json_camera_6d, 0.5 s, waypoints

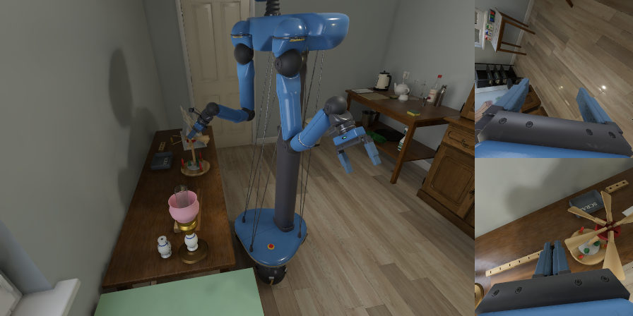R -278 -128 1386, -63 62 46, 12 -50 86, 7. L 420 25 793, 33 93 -16, -43 30 85, 94. Base. Camera 1668, -5 -86 -50
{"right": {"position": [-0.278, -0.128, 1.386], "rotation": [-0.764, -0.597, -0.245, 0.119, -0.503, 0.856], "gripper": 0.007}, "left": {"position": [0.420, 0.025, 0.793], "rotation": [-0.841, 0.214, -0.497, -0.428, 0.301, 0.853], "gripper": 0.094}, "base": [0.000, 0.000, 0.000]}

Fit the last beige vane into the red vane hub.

{"right": {"position": [-0.279, -0.129, 1.387], "rotation": [-0.762, -0.598, -0.248, 0.113, -0.500, 0.859], "gripper": 0.000}, "left": {"position": [0.419, 0.024, 0.794], "rotation": [-0.841, 0.214, -0.497, -0.427, 0.302, 0.852], "gripper": 0.094}, "base": [-0.016, -0.111, 0.174]}
